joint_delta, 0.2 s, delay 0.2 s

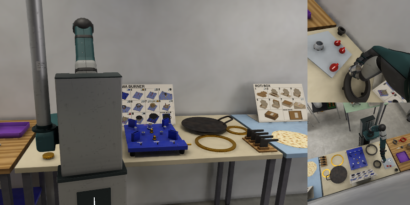R joints 1 30 123 -10 0, 570 7 959, 0 0 -100, 100 -2 0, 21, tips 15 28 124, 23 61 125, 6 65 125. Torso joints 708. Base. Camera -1115 62 1464, 92 -29 -26, -29 -96 3

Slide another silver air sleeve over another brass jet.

R614463580456494485t501514496i499494498m500492497 B500500500
